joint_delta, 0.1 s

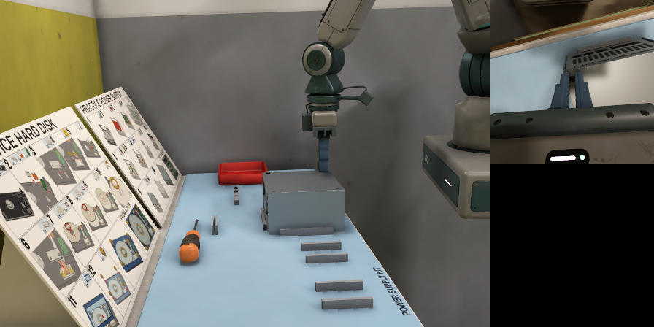R joints -46 28 -40 134 38 30 153, 411 66 110, 0 0 -100, -4 100 0, 8. Torso joints 548. Base. Camera 422 1097 369, 15 -96 -24, -99 -14 -3

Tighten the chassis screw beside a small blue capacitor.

R481505479502513502558510 B500500500
